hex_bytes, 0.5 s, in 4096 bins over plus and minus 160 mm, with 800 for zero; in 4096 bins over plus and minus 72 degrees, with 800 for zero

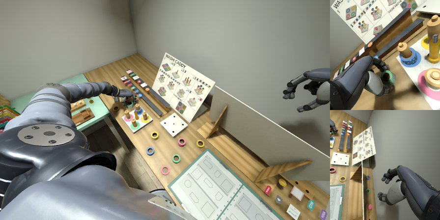R 388 285 254, 1 100 0, -8 0 100, 35, tips 15 22 124, 24 72 125, 7 71 125, -10 40 66, -22 39 60. L -250 695 602, 0 100 0, -79 0 -61, 48, tips 15 -16 124, 24 -79 125, 6 -79 125, -10 -40 66, -21 -39 59. Base. Head 30 52. Camera 727, 0 79 61, 100 0 0

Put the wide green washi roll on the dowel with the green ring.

800800800800800800A518008008008008008008008008008008008008008008007FC8068207F47FD80093F8037C78018008398007FF83580280080B806800800800800800800800800
